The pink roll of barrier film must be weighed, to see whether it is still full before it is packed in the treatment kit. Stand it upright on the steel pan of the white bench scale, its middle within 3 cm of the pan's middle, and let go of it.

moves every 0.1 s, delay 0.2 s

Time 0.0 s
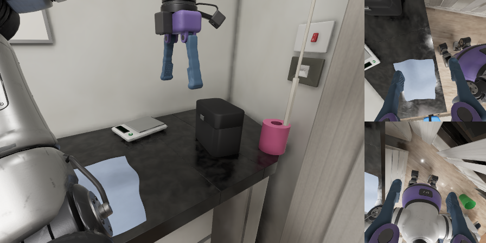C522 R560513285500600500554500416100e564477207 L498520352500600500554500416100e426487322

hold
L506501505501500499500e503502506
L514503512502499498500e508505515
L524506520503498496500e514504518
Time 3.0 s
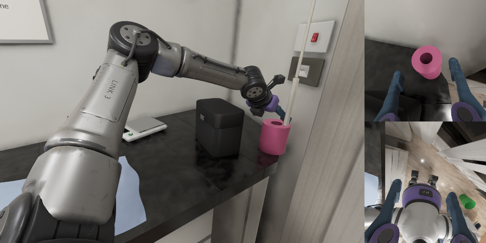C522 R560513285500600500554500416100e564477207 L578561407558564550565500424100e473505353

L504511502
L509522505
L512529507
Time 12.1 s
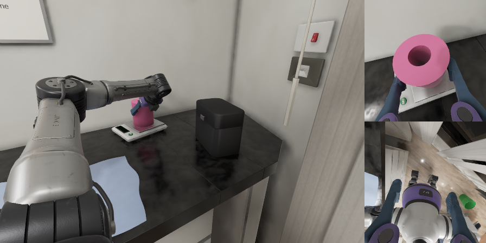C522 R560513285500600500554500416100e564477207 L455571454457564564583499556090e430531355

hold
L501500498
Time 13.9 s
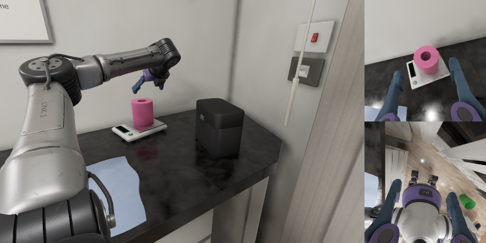C522 R560513285500600500554500416100e564477207 L463543441457565563583500556100e430520352

hold
hold
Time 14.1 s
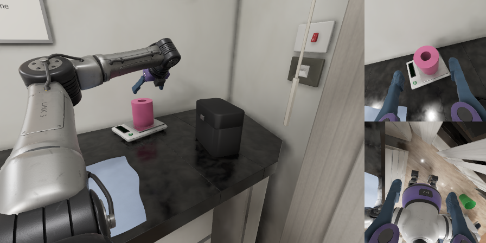C522 R560513285500600500554500416100e564477207 L463543441457565563583500556100e430520352

hold
hold
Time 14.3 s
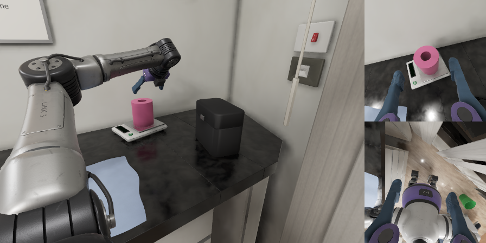C522 R560513285500600500554500416100e564477207 L463543441457565563583500556100e430520352

done
